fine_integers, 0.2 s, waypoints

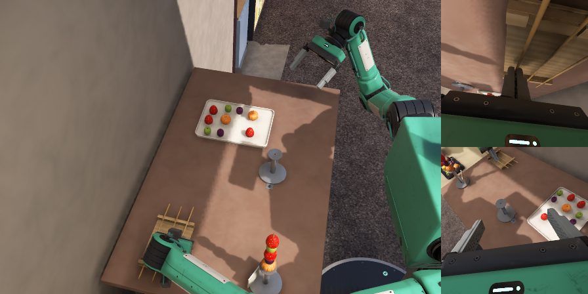R 349 -455 298, 62 52 -59, 64 -77 -1, 110. L 736 -6 34, -15 -62 -77, 97 -25 1, 2. Base. Camera 608 678 1228, 1 -66 -75, -100 -2 0
34904,-45515,29785,-24051,-8611,-12168,11000,73560,-599,3433,20671,15908,-7415,172,0,0,0

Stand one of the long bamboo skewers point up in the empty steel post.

34940,-45574,29723,-24050,-8616,-12177,11000,72438,-1433,12452,23290,12417,-4724,46,-40,57,1
